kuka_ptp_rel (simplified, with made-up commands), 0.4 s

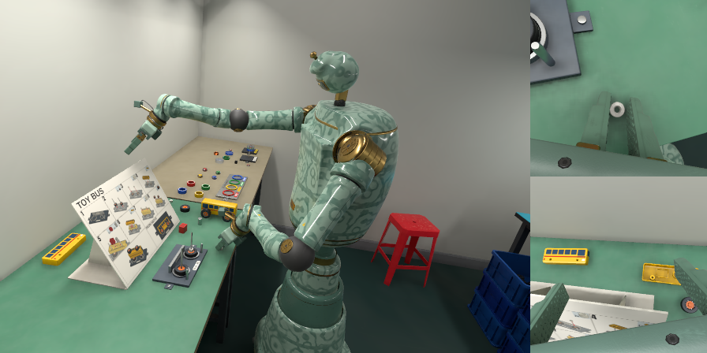R joints 83 13 -58 49 67 -80 -130, 750 -169 327, 64 3 -77, 4 -100 0, 110. L joints 39 26 -80 103 35 -69 -118, 400 8 18, 43 -35 -83, -63 -78 0, 18. Torso joints 395. Base. Camera 448 1027 720, -16 -91 -37, -98 13 12

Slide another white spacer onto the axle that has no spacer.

L: PTP_REL {A1 0.27, A2 0.27, A3 0.32, A4 0.95, A5 0.73, A6 -1.09, A7 0.46}
L: GRIP(9.4)
